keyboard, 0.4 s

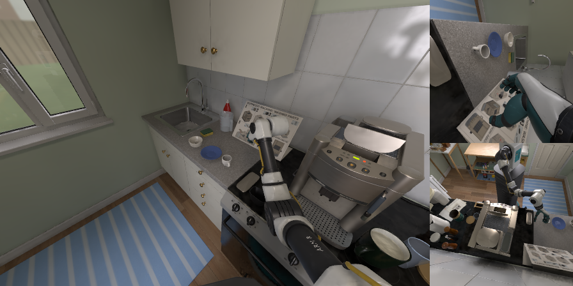R 236 452 614, 47 76 45, -82 18 55, 71, tips 15 4 125, 21 90 125, 4 90 125, -12 91 121, -28 92 108. Base. Camera 1575, 0 60 80, 100 1 0

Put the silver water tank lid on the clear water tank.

> a1 w1 x1 B -31 -24 4.3
